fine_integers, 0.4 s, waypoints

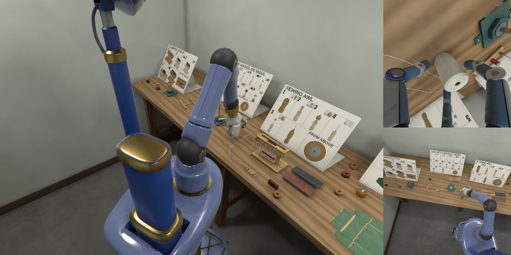R 558 24 865, 43 3 -90, 90 3 43, 76, tips 0 -46 147, 40 23 147, -40 23 147. Base. Camera -457 -343 1659, 67 44 -60, 53 -85 -3
55833,2434,86480,19411,20229,4701,7609,0,-4609,14658,3988,2294,14652,-3993,2292,14651,0,0,0

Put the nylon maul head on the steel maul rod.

55776,2444,84518,19311,20174,4642,7613,0,-4668,14672,3968,2262,14684,-3972,2259,14684,-2,0,0
